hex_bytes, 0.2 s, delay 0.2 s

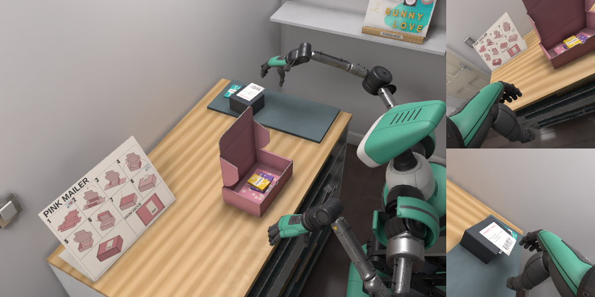R 118 1166 1657, -18 98 12, -80 -22 56, 75, tips 15 2 125, 21 92 125, 4 92 125, -13 93 122, -28 94 108. L 108 1157 802, 0 100 0, 93 0 -37, 77, tips 15 -1 125, 21 -93 126, 4 -93 125, -12 -93 121, -28 -95 107. Base. Camera 2173, -6 69 72, 100 8 0

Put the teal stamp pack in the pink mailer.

7D082F80E80080080037D800800800800800800800800800800800800800800800800800800800800800320800800800800800800800800800800800800800800800800800800
